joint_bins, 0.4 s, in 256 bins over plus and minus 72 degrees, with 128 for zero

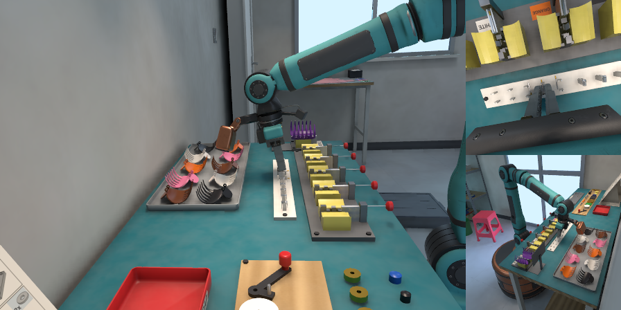R joints 37 -7 119 -3 80 -13, 414 -284 38, -19 8 -98, 40 92 0, 9. Camera 826 580 365, -29 -91 -29, -95 32 -5

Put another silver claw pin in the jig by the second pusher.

128 128 128 128 127 128 22
